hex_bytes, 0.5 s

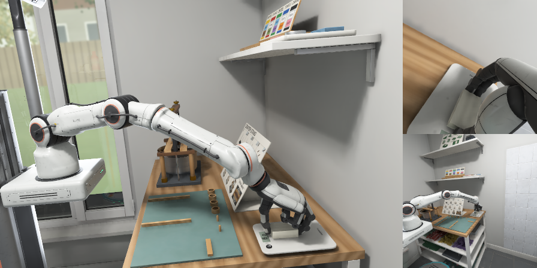R 217 509 861, -1 99 15, 100 0 3, 74, tips 21 18 177, 33 113 178, 9 113 177, -15 60 80, -31 60 72. Base. Camera 554, -2 21 98, 100 8 0

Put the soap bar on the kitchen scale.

8018098348077FF7E473F7E661C8598159138258069098358067F2802800800800800800800
